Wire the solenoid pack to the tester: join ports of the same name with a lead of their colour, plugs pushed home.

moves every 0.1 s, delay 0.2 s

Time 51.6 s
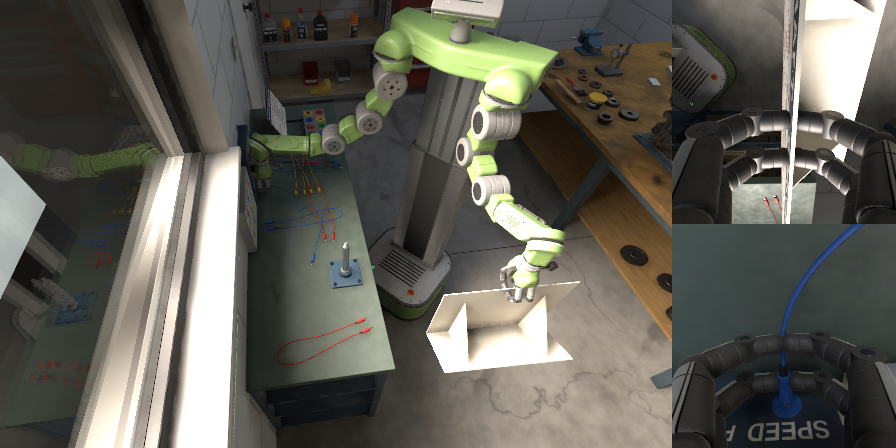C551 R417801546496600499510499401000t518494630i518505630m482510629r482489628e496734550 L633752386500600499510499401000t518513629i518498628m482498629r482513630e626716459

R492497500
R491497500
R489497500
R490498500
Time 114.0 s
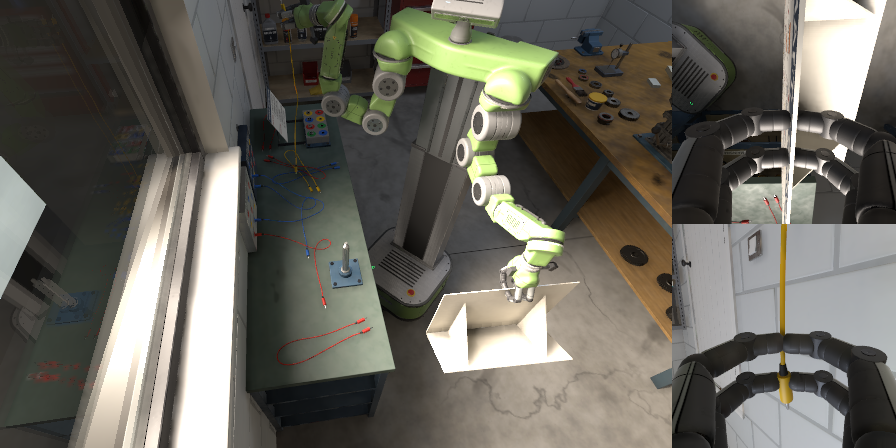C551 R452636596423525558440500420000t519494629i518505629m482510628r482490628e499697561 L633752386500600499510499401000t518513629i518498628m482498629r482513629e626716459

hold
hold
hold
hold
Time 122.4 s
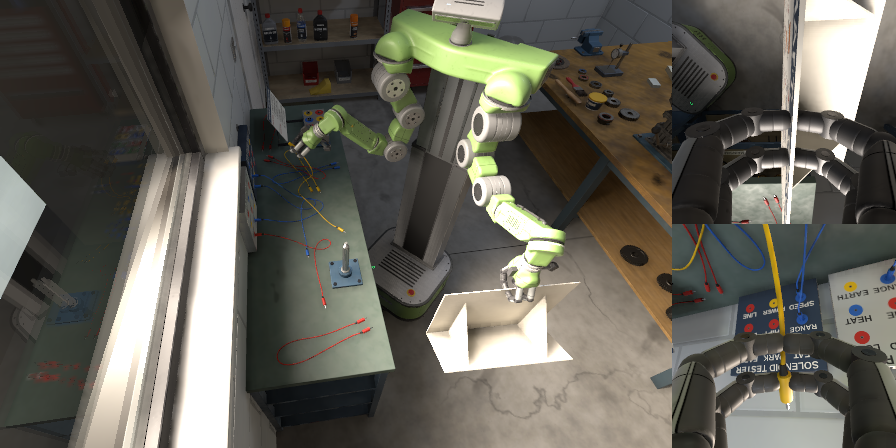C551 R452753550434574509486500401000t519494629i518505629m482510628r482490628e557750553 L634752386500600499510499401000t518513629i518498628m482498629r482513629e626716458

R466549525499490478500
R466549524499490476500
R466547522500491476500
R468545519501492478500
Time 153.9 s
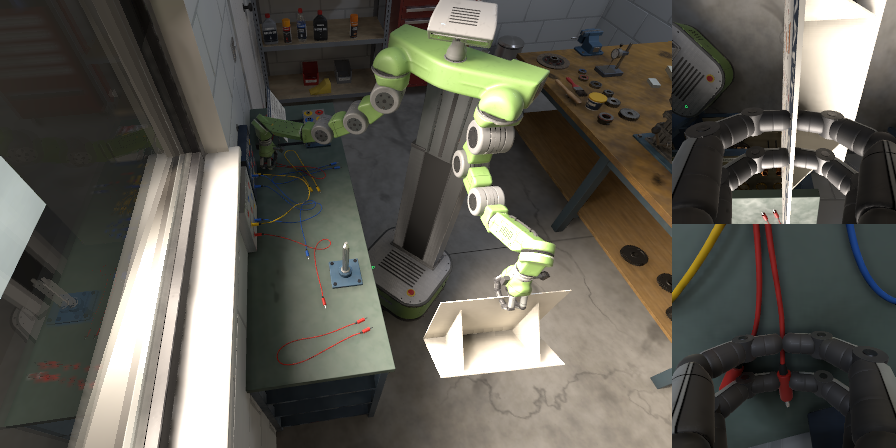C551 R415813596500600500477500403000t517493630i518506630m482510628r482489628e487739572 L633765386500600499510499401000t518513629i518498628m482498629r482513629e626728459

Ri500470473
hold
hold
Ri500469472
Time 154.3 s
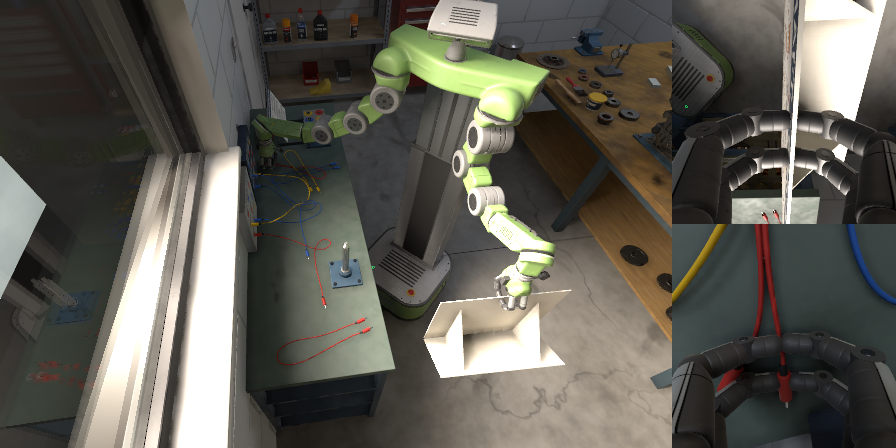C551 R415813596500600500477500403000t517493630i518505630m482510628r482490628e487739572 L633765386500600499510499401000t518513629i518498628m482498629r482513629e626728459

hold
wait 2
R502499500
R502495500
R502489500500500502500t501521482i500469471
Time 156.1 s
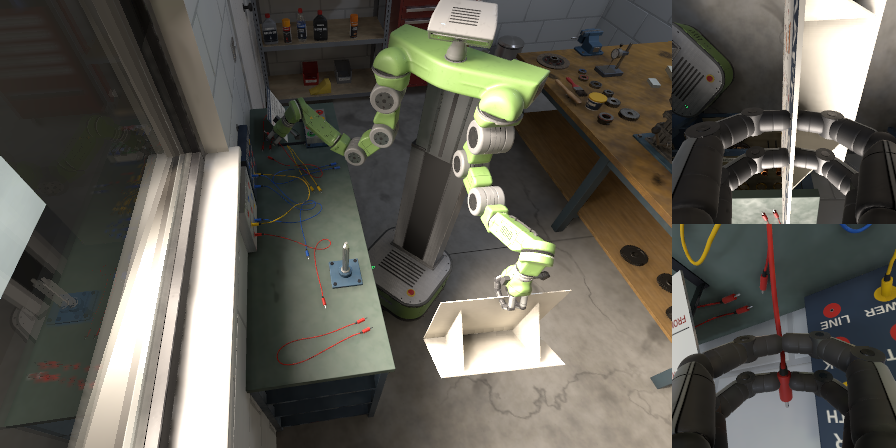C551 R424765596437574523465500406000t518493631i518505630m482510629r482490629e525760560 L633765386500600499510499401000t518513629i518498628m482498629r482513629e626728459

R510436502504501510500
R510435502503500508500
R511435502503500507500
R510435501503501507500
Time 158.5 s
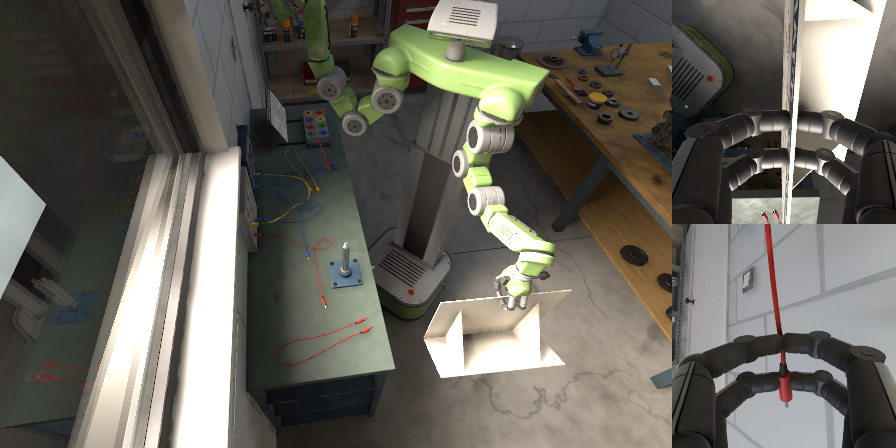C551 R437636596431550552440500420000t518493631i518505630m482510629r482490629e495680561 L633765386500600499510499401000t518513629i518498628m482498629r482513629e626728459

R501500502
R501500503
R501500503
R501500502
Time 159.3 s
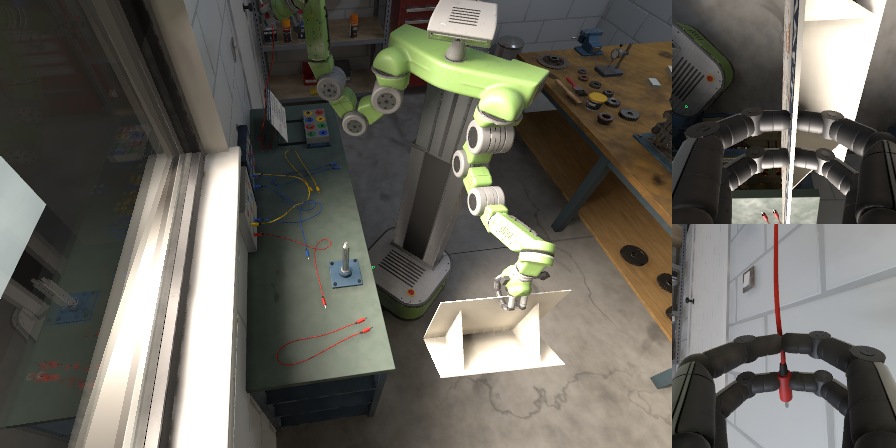C551 R437636597431550552440500420000t518493631i518505630m482510629r482490629e495680562 L633765386500600499510499401000t518513629i518498628m482498629r482513629e626728459

hold
hold
hold
hold
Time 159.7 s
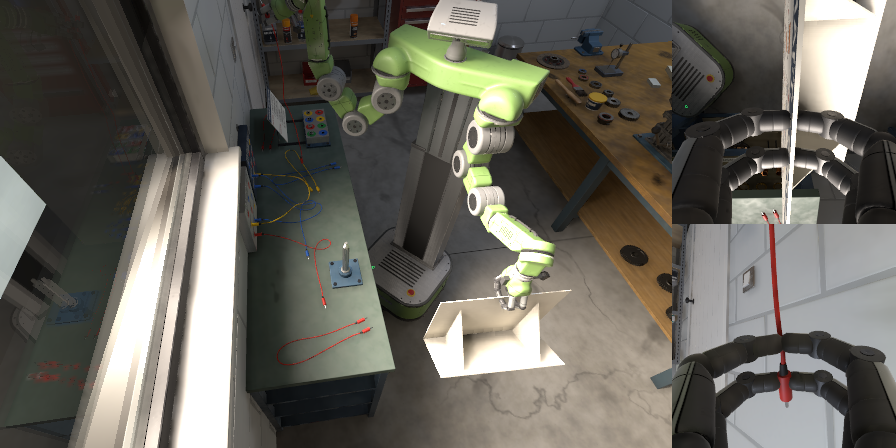C551 R437636597431550552440500420000t518493631i518505630m482510629r482490629e495680562 L633765386500600499510499401000t518513629i518498628m482498629r482513629e626728459

hold
hold
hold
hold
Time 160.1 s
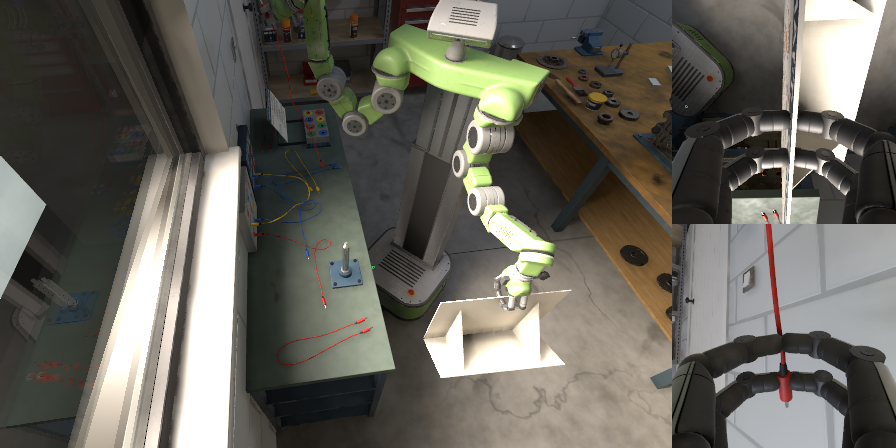C551 R437636597431550552440500420000t518493631i518505630m482510629r482490629e495680562 L633765386500600499510499401000t518513629i518498628m482498629r482513629e626728459

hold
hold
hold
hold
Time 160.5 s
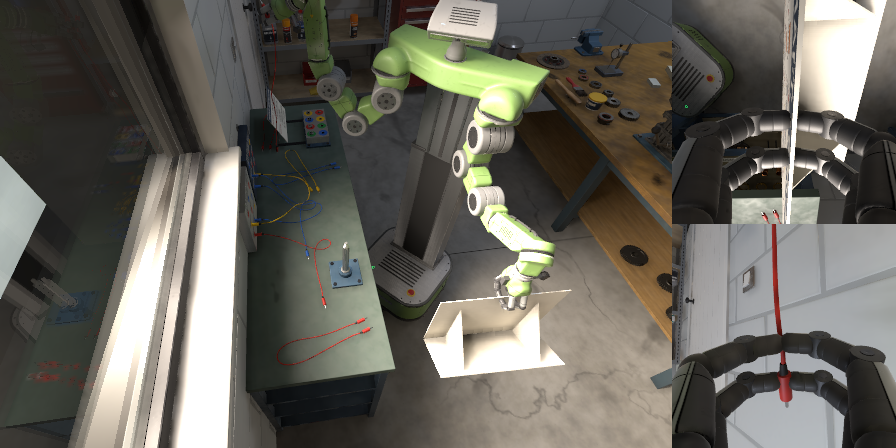C551 R437636597431550552440500420000t518493631i518505630m482510629r482490629e495680562 L633765386500600499510499401000t518513629i518498628m482498629r482513629e626728459

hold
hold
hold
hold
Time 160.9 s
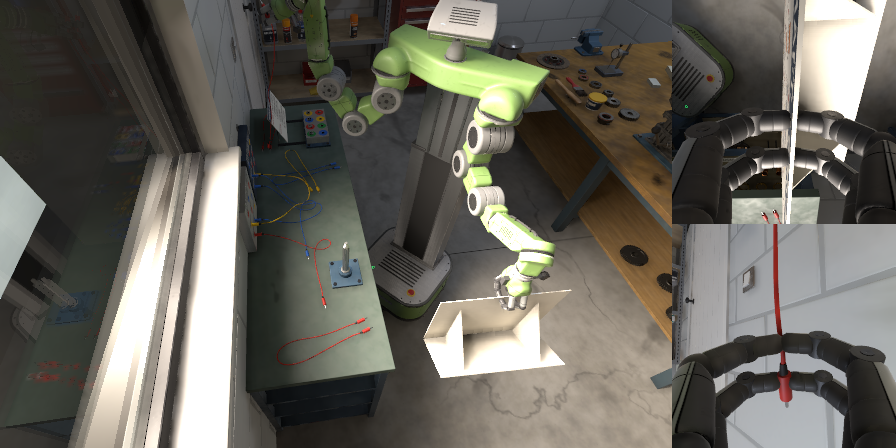C551 R437636597431550552440500420000t518493631i518505630m482510629r482490629e495680562 L633765386500600499510499401000t518513629i518498628m482498629r482513629e626728459

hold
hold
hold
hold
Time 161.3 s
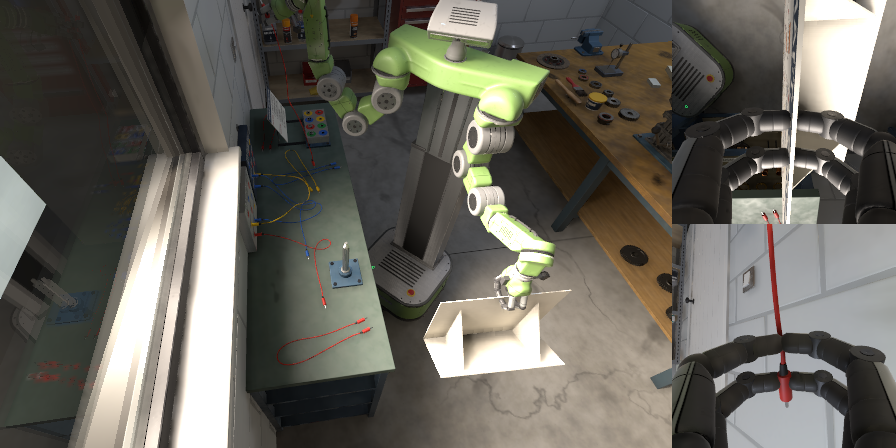C551 R437636597431550552440500420000t518493631i518505630m482510629r482490629e495680562 L633765386500600499510499401000t518513629i518498628m482498629r482513629e626728459

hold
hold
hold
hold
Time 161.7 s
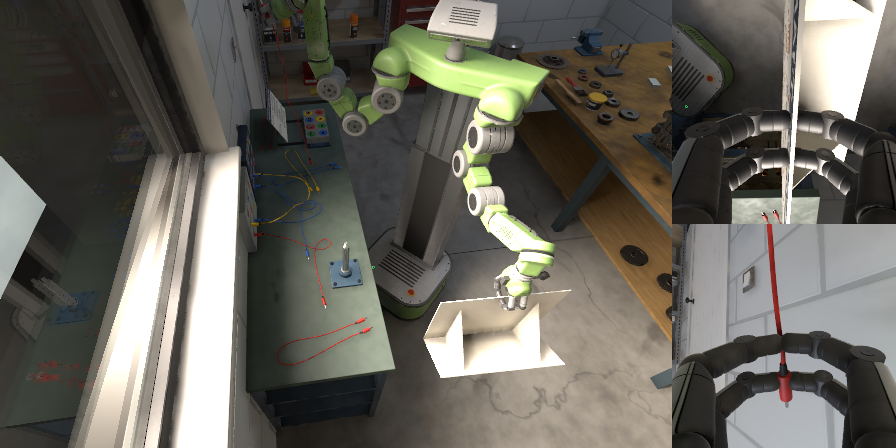C551 R437636597431550552440500420000t518493631i518505630m482510629r482490629e495680562 L633765386500600499510499401000t518513629i518498628m482498629r482513629e626728459

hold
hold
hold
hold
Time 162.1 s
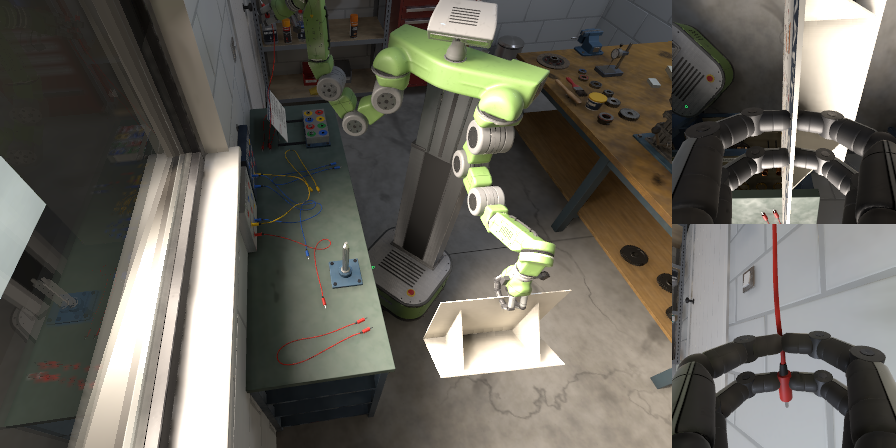C551 R437636597431550552440500420000t518493631i518505630m482510629r482490629e495680562 L633765386500600499510499401000t518513629i518498628m482498629r482513629e626728459

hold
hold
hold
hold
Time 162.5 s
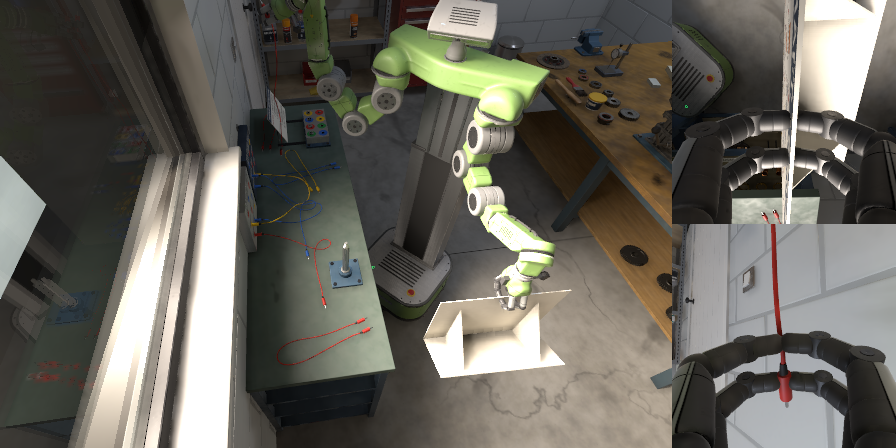C551 R437636597431550552440500420000t518493631i518505630m482510629r482490629e495680562 L633765386500600499510499401000t518513629i518498628m482498629r482513629e626728459

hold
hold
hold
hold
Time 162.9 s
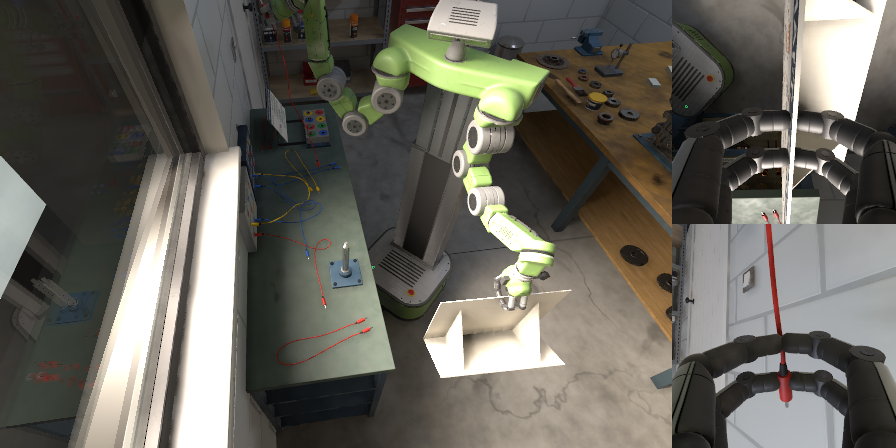C551 R437636597431550552440500420000t518493631i518505630m482510629r482490629e495680562 L633765386500600499510499401000t518513629i518498628m482498629r482513629e626728459

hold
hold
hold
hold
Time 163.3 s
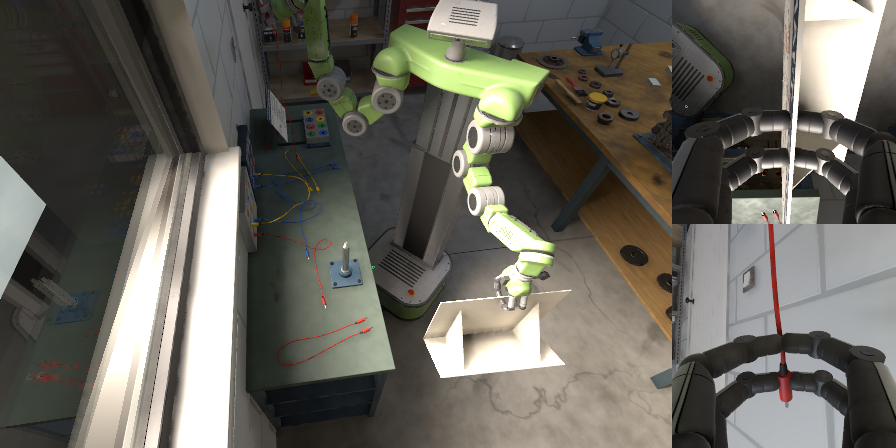C551 R437636597431550552440500420000t518493631i518505630m482510629r482490629e495680562 L633765386500600499510499401000t518513629i518498628m482498629r482513629e626728459

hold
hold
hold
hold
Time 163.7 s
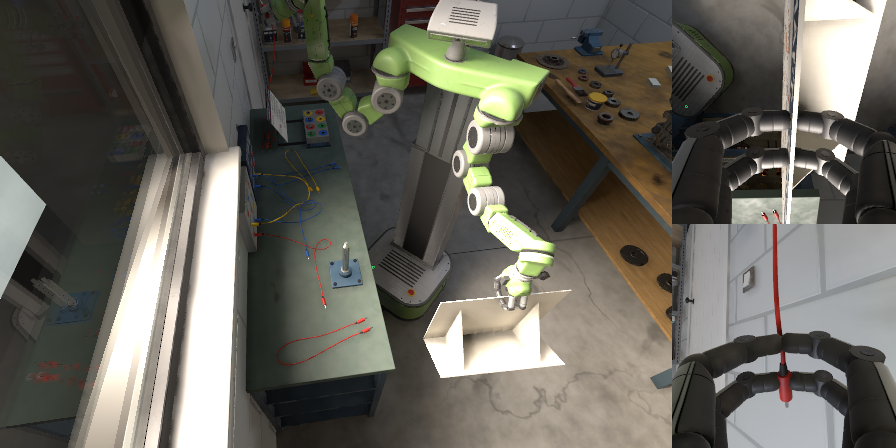C551 R437636597431550552440500420000t518493631i518505630m482510629r482490629e495680562 L633765386500600499510499401000t518513629i518498628m482498629r482513629e626728459

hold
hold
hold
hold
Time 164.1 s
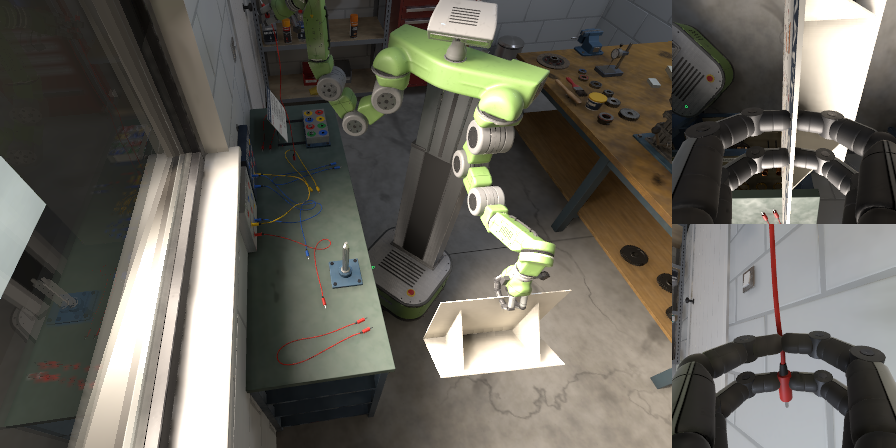C551 R437636597431550552440500420000t518493631i518505630m482510629r482490629e495680562 L633765386500600499510499401000t518513629i518498628m482498629r482513629e626728459

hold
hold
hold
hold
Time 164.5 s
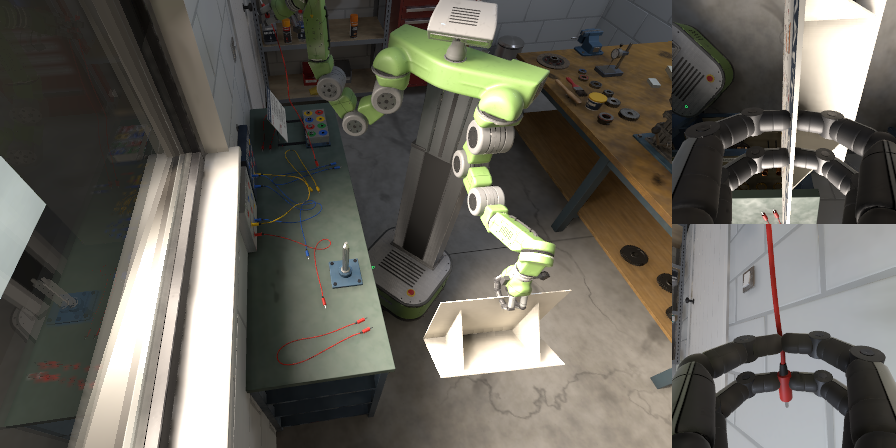C551 R437636597431550552440500420000t518493631i518505630m482510629r482490629e495680562 L633765386500600499510499401000t518513629i518498628m482498629r482513629e626728459

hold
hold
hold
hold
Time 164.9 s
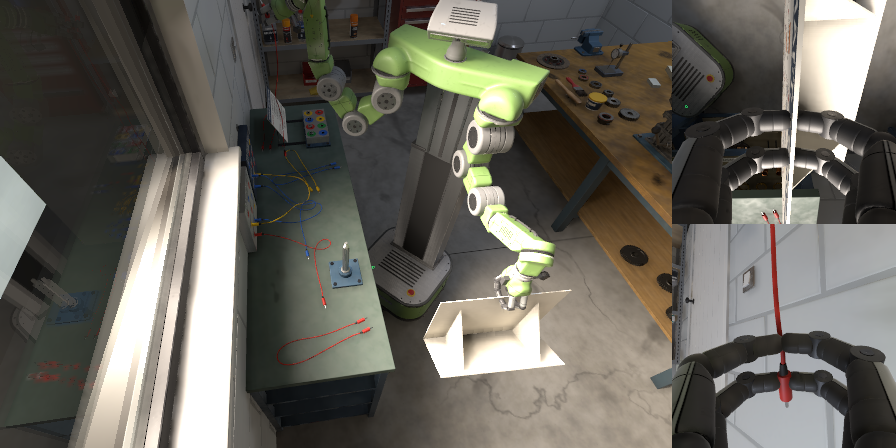C551 R437636597431550552440500420000t518493631i518505630m482510629r482490629e495680562 L633765386500600499510499401000t518513629i518498628m482498629r482513629e626728459

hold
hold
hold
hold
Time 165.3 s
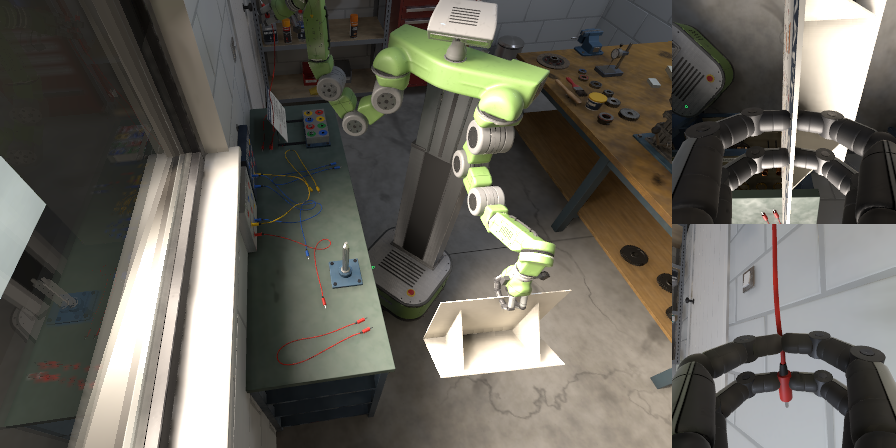C551 R437636597431550552440500420000t518493631i518505630m482510629r482490629e495680562 L633765386500600499510499401000t518513629i518498628m482498629r482513629e626728459

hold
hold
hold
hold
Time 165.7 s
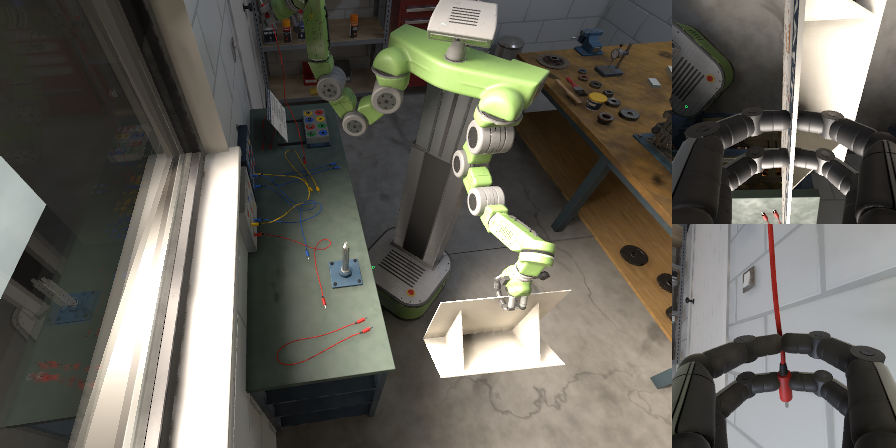C551 R437636597431550552440500420000t518493631i518505630m482510629r482490629e495680562 L633765386500600499510499401000t518513629i518498628m482498629r482513629e626728459

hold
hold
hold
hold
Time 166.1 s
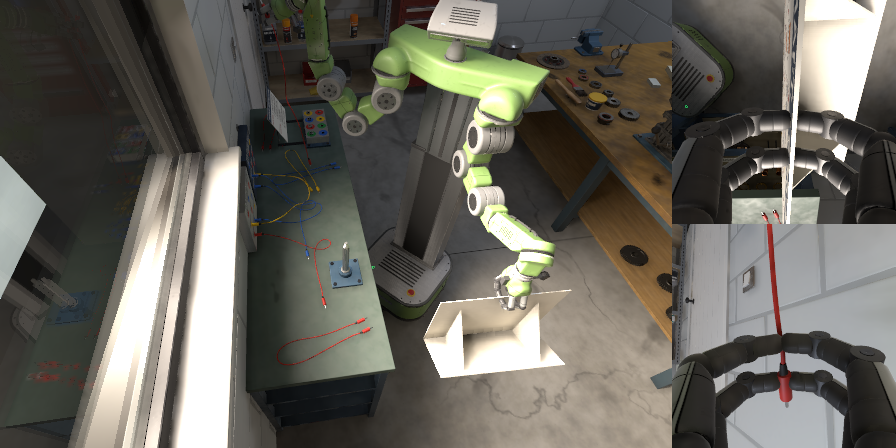C551 R437636597431550552440500420000t518493631i518505630m482510629r482490629e495680562 L633765386500600499510499401000t518513629i518498628m482498629r482513629e626728459

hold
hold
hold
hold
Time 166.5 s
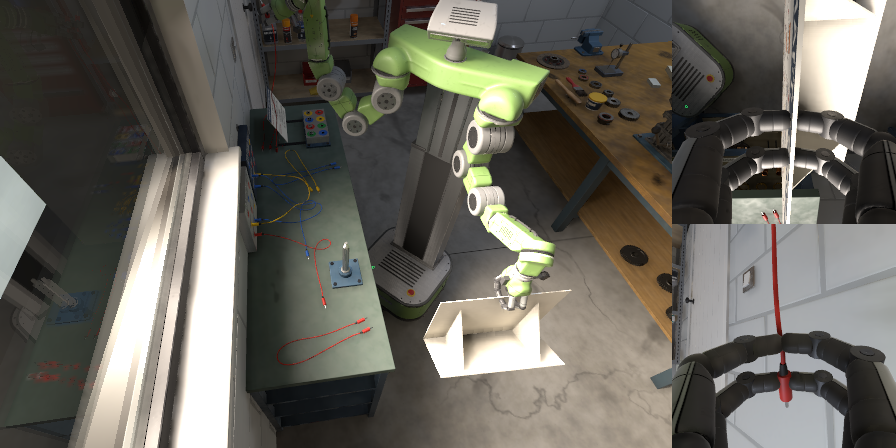C551 R437636597431550552440500420000t518493631i518505630m482510629r482490629e495680562 L633765386500600499510499401000t518513629i518498628m482498629r482513629e626728459

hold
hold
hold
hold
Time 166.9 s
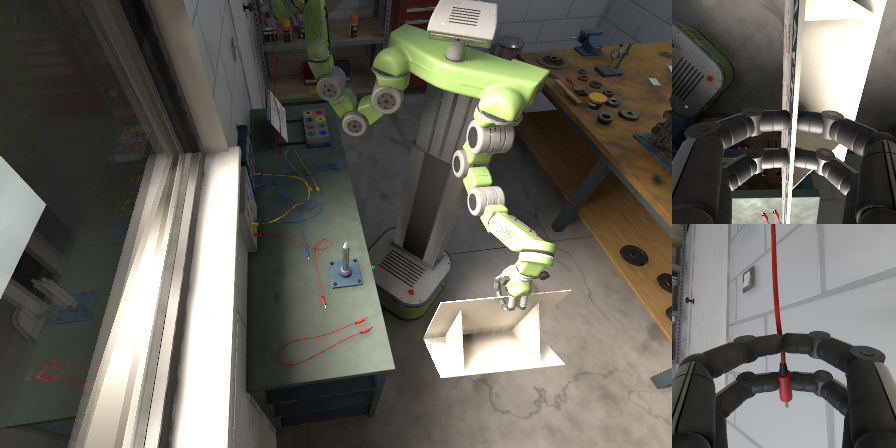C551 R437636597431550552440500420000t518493631i518505630m482510629r482490629e495680562 L633765386500600499510499401000t518513629i518498628m482498629r482513629e626728459

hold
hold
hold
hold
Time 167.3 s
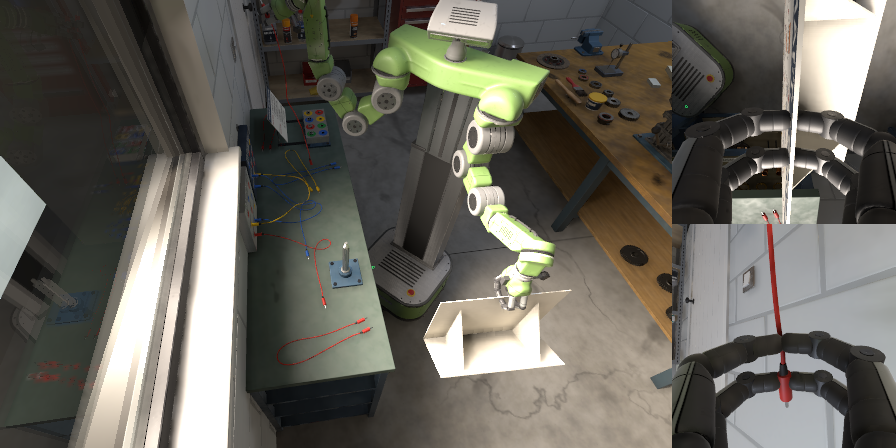C551 R437636597431550552440500420000t518493631i518505630m482510629r482490629e495680562 L633765386500600499510499401000t518513629i518498628m482498629r482513629e626728459

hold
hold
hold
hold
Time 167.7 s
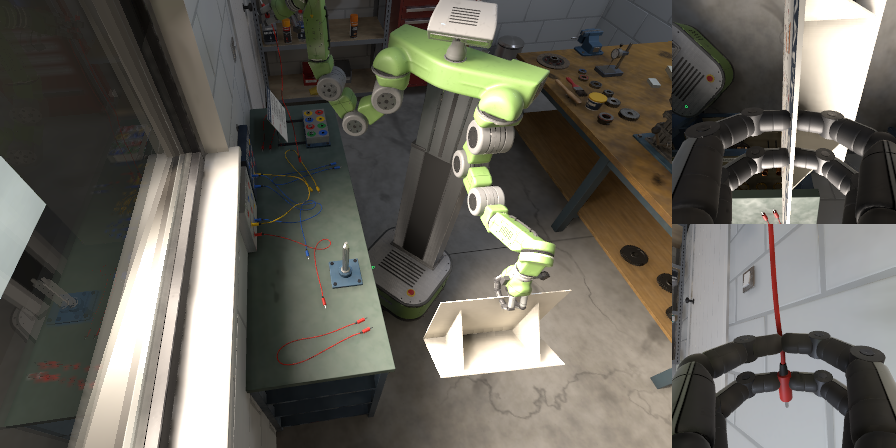C551 R437636597431550552440500420000t518493631i518505630m482510629r482490629e495680562 L633765386500600499510499401000t518513629i518498628m482498629r482513629e626728459

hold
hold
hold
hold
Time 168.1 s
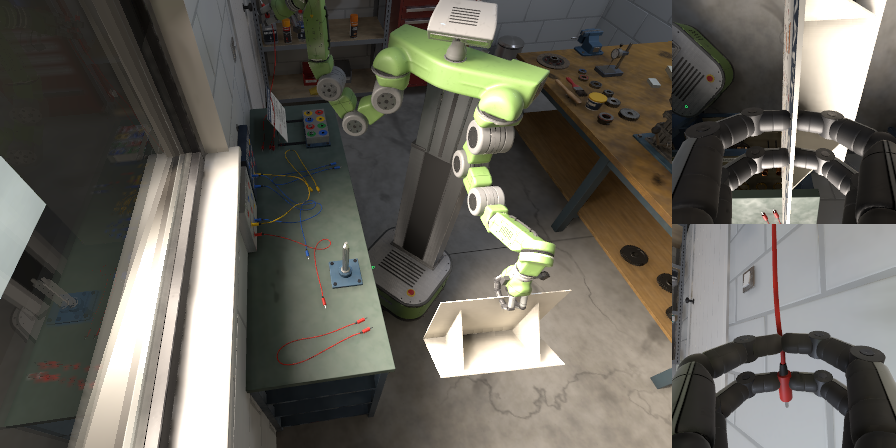C551 R437636597431550552440500420000t518493631i518505630m482510629r482490629e495680562 L633765386500600499510499401000t518513629i518498628m482498629r482513629e626728459

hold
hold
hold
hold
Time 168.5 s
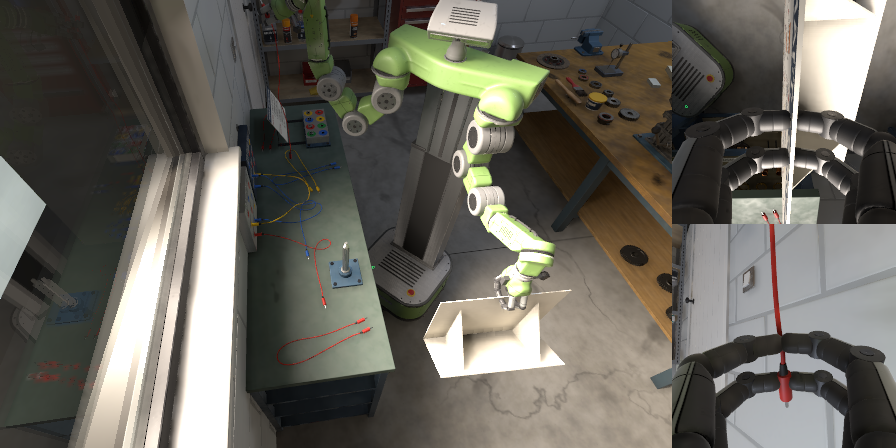C551 R437636597431550552440500420000t518493631i518505630m482510629r482490629e495680562 L633765386500600499510499401000t518513629i518498628m482498629r482513629e626728459

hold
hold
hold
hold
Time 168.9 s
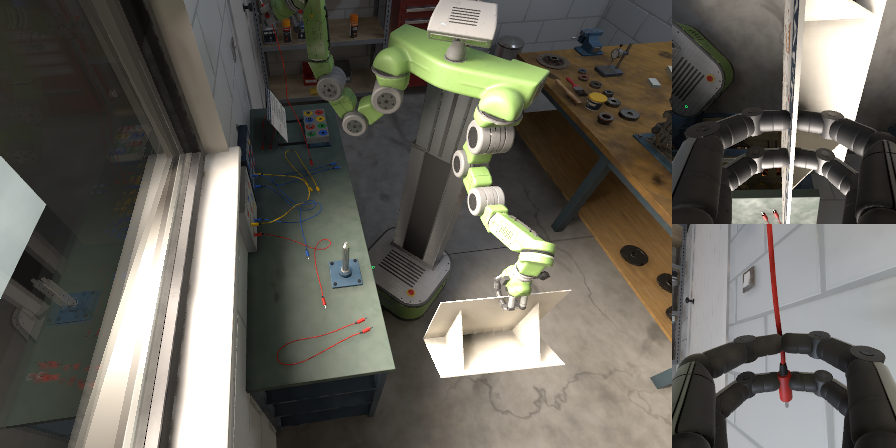C551 R437636597431550552440500420000t518493631i518505630m482510629r482490629e495680562 L633765386500600499510499401000t518513629i518498628m482498629r482513629e626728459

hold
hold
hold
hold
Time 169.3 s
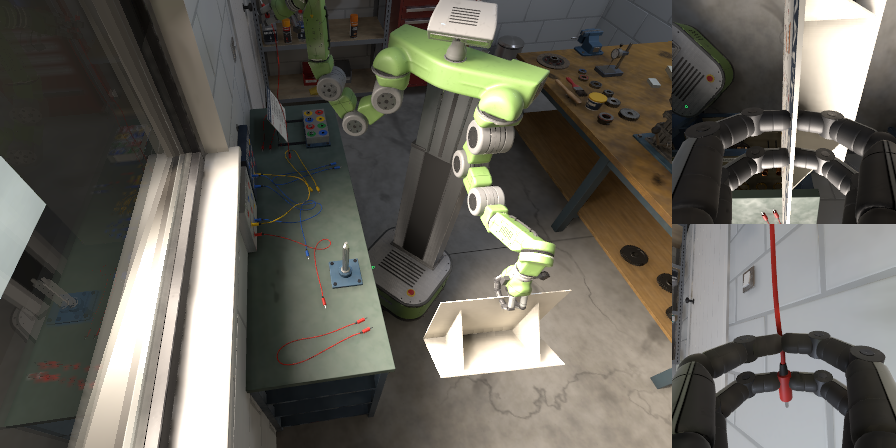C551 R437636597431550552440500420000t518493631i518505630m482510629r482490629e495680562 L633765386500600499510499401000t518513629i518498628m482498629r482513629e626728459

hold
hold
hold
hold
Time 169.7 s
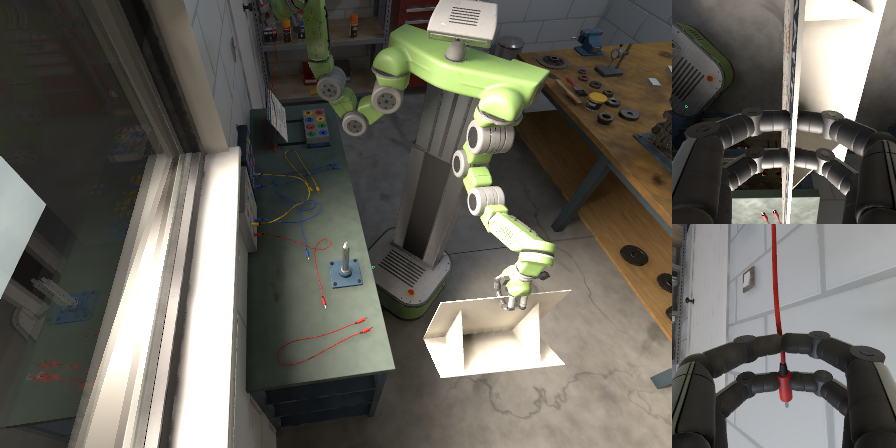C551 R437636597431550552440500420000t518493631i518505630m482510629r482490629e495680562 L633765386500600499510499401000t518513629i518498628m482498629r482513629e626728459

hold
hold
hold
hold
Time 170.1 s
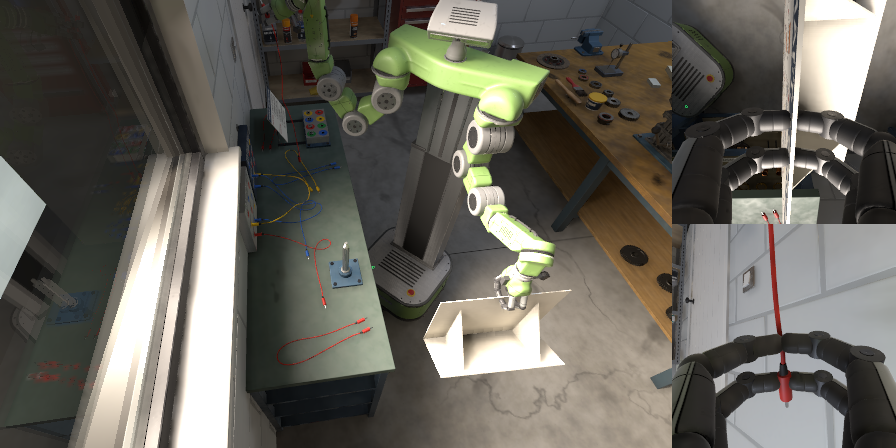C551 R437636597431550552440500420000t518493631i518505630m482510629r482490629e495680562 L633765386500600499510499401000t518513629i518498628m482498629r482513629e626728459

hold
R503500498
R507500493500500501500
R511501484501500502500e501508487
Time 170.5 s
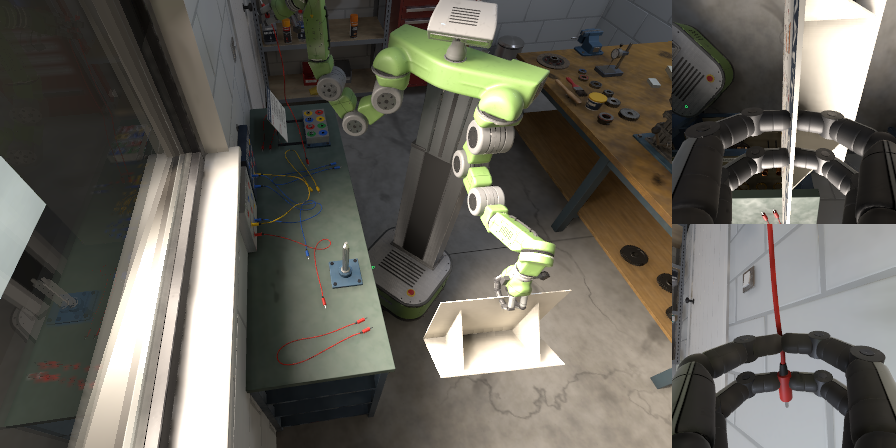C551 R437636597431550552440500420000t518493631i518505630m482510629r482490629e495680561 L633765386500600499510499401000t518513629i518498628m482498629r482513629e626728459

R516501477502500503500
R521502468503500504500
R526502461504500505500
R531503453504500506500
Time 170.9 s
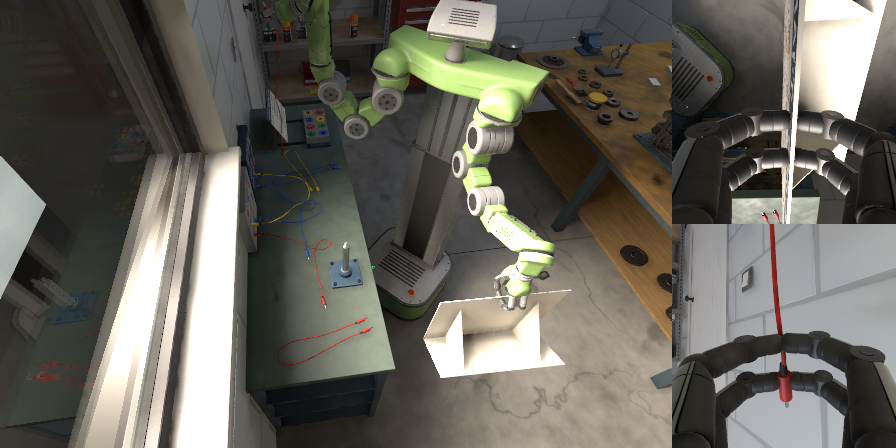C551 R442637589429546553440500420000t518493631i518505630m482510629r482490629e497685554 L633765386500600499510499401000t518513629i518498628m482498629r482513629e626729459

R534503447505500506500
R537504443505500507500
R538505442505500507500
R538505442505501507500
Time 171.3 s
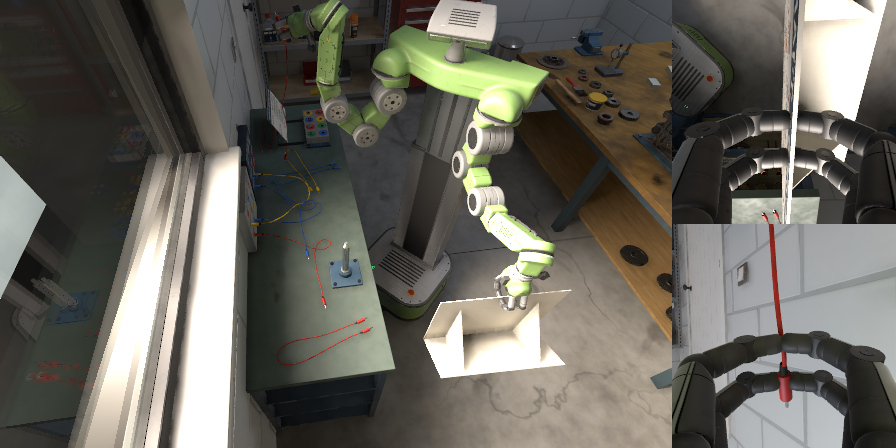C551 R454638569425536556441500420000t518493631i518505630m482510629r482490629e502693530 L633765386500600499510499401000t518513629i518498628m482498629r482513629e626729459

R538504442505501507500
R537504441505501507500
R537504441505501507500
R536505442505501507500
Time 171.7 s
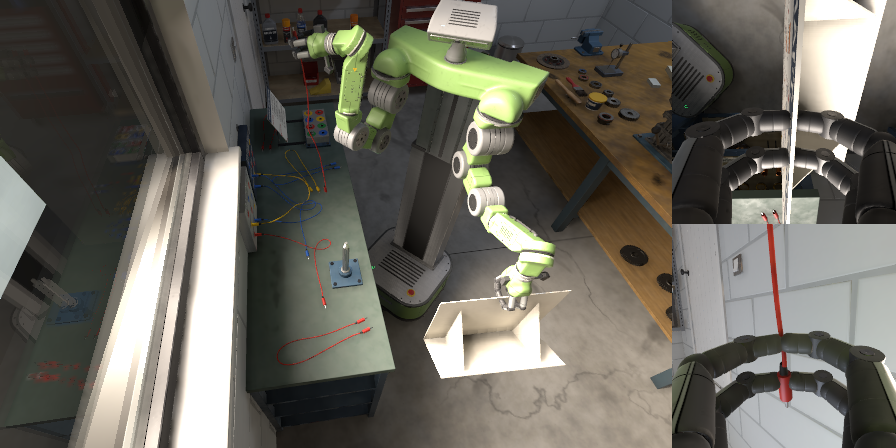C551 R470639544422523558441500419000t518493631i518505630m482510629r482490629e521703506 L633765386500600499510499401000t518513629i518498628m482498629r482513629e626729459

R535505444505500507500
R532506448505499506500
R529507453504499505500
R524509462502498503500
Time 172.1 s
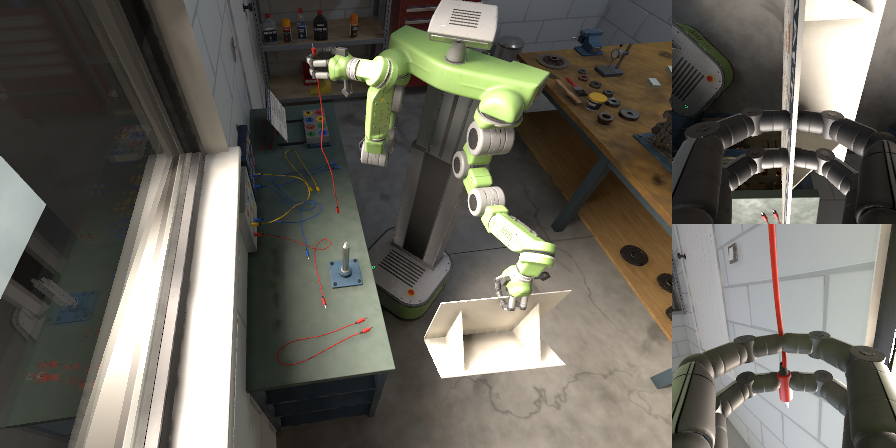C551 R485641520420511559441500419000t518493631i518505630m482510629r482490629e539710498 L634765386500600499510499401000t518513629i518498628m482498629r482513629e626729459

R520511469500496501500
R514512478499495498500
R510514485498494496500
R505516494496492494500
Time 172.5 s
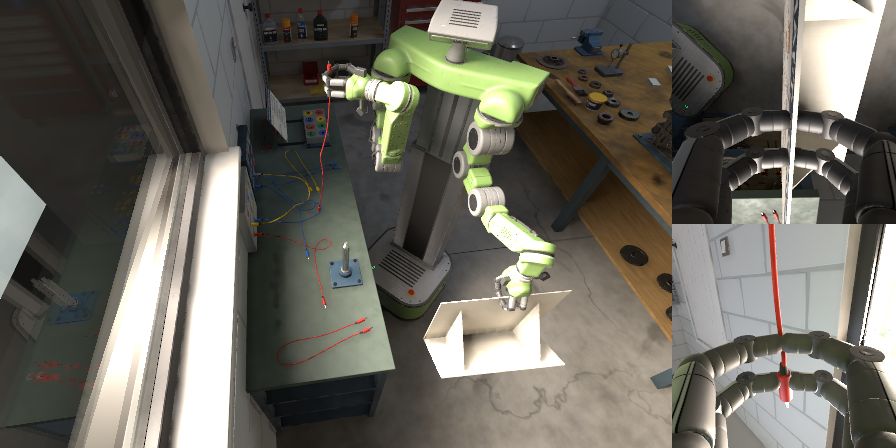C551 R495645505417507555445500417000t518493631i518505630m482510629r482490629e547714496 L634765386500600499510499401000t518513629i518498628m482498629r482513629e626729459

R501518500496491493500
R498521505496492493500
R496523507496493493500
R494527509497494494500
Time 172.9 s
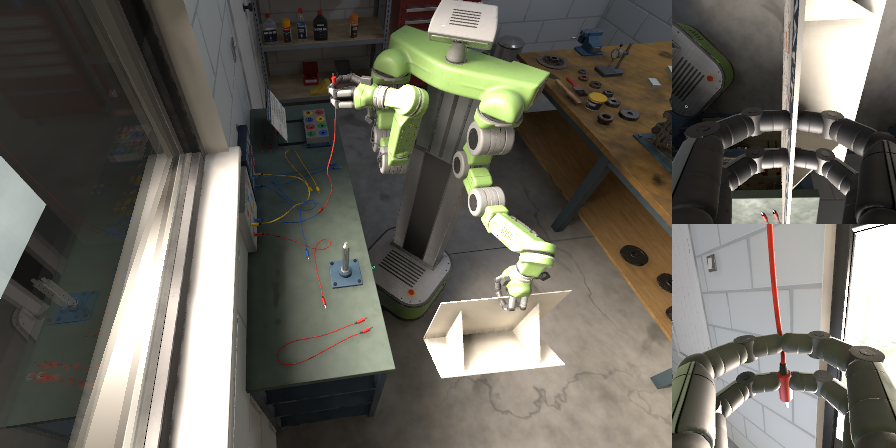C551 R496652501412515545454500411000t518493631i518505630m482510629r482490629e550716497 L634765386500600499510499401000t518513629i518498628m482498629r482513629e626729459

R492530512498495495500
R489534515498497496500
R486537518498498496500
R482541522498499496500
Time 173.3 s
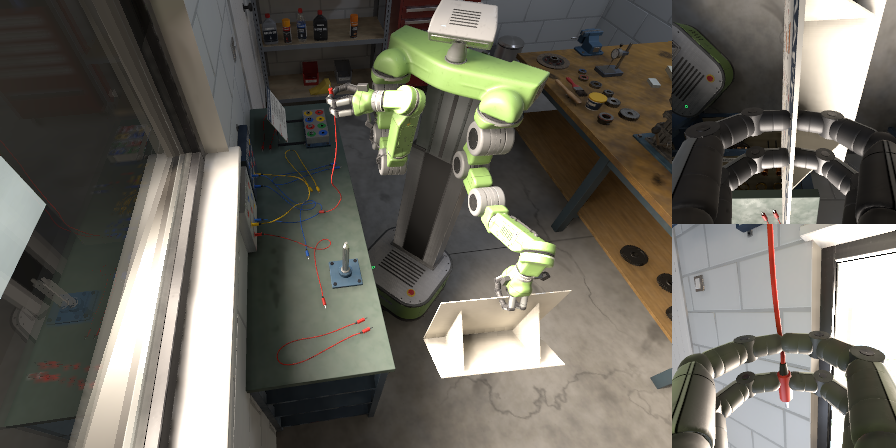C551 R494664505410523537462500408000t518493631i518505630m482510629r482490629e548725504 L634765386500600499510499401000t518513629i518498628m482498629r482513629e626729459

R479544525498500496500
R476545528498500495500
R474546530497500493500
R472546533496500491500
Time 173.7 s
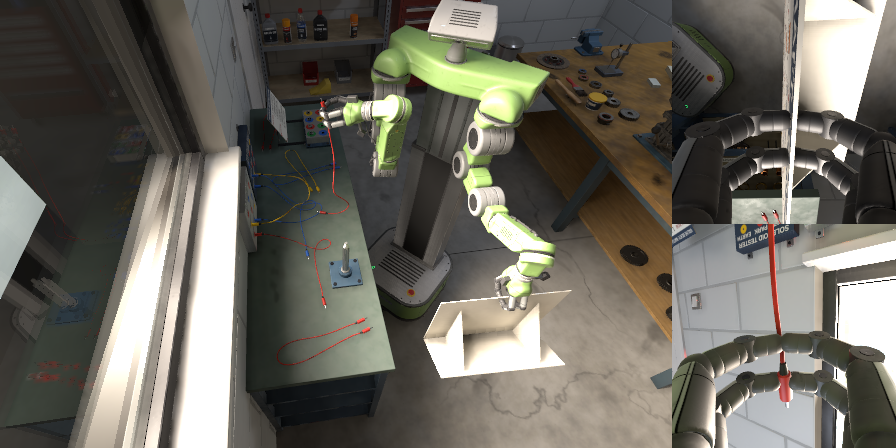C551 R486682513411529535463500407000t518493631i518505630m482510629r482490629e543739517 L634765386500600499510499401000t518513629i518498628m482498629r482513629e626729459

R471546534496500490500
R470547535496498489500
R470549535496496488500
R470550535495495488500
